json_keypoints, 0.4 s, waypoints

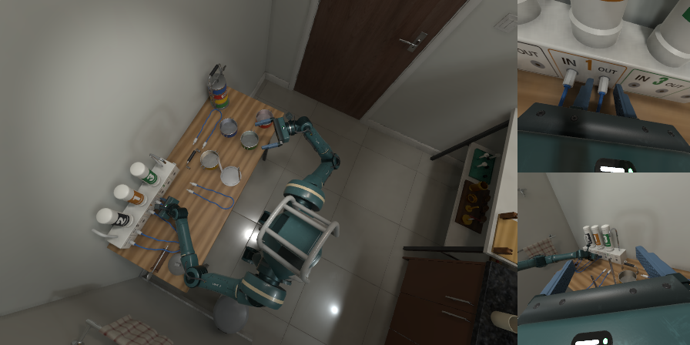R 344 -364 384, 76 65 -7, 65 -76 -1, 110. L 710 104 54, 80 0 -60, -1 -100 -1, 37. Base. Camera 182 92 1375, 9 -28 -95, -90 -44 5
{"right": {"points": [253.3, -442.1, 392.5, 301.6, -314.7, 384.9, 386.3, -413.3, 383.3]}, "left": {"points": [614.3, 104.0, 126.2, 709.9, 75.3, 53.6, 710.3, 132.6, 54.2]}, "base": [0.0, 0.0, 0.000]}

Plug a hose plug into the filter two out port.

{"right": {"points": [253.1, -442.0, 392.6, 301.5, -314.7, 385.0, 386.2, -413.3, 383.4]}, "left": {"points": [565.4, 60.0, 153.7, 661.2, 32.0, 81.2, 661.2, 89.3, 81.8]}}
